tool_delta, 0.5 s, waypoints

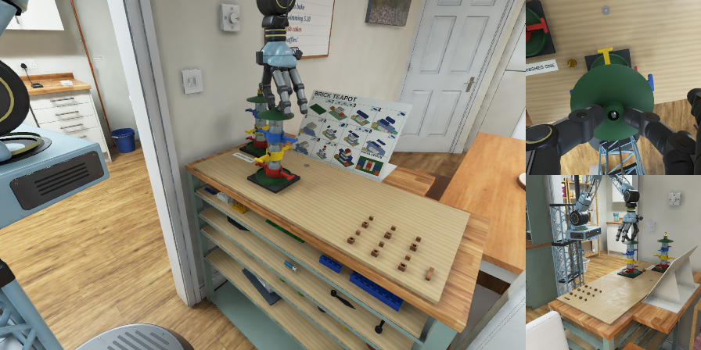R 42 183 805, 3 100 -2, 56 -4 -83, 19, tips 0 -22 174, 30 97 176, 0 20 177, -30 95 176. Camera 471, 0 48 88, 100 -1 0

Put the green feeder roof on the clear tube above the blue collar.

R501500504500497500486t500523490i500500500m500465483r500500500
